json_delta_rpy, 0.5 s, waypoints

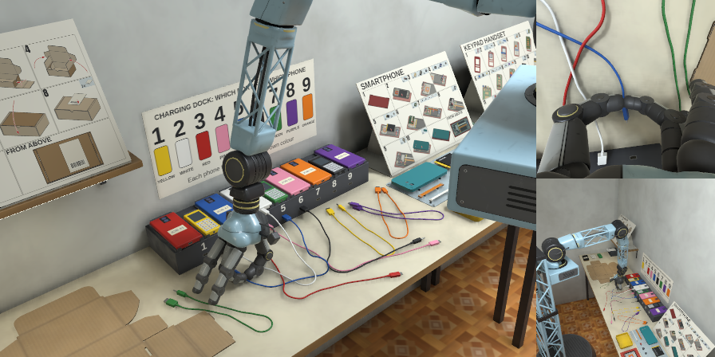R 672 43 7, -1 22 -98, 26 94 21, 0, tips 0 -14 158, 30 109 169, 0 5 161, -30 109 169. Base. Camera 17 808 822, 52 -71 -48, -83 -55 -8

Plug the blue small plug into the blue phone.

{"arm": {"position": {"x": -3.1, "y": -11.6, "z": -4.7}, "rotation": {"roll": -8.8, "pitch": 2.5, "yaw": 0.2}, "thumb": {"thumb_x": 0.0, "thumb_y": 1.6, "thumb_z": -0.6}, "index": {"index_x": 0.0, "index_y": 8.8, "index_z": -6.1}, "middle": {"middle_x": 0.0, "middle_y": -4.9, "middle_z": -1.6}, "ring": {"ring_x": 0.0, "ring_y": 9.3, "ring_z": -6.2}}, "base": {"forward": -0.1, "left": 0.0, "turn_left": 0.0}}
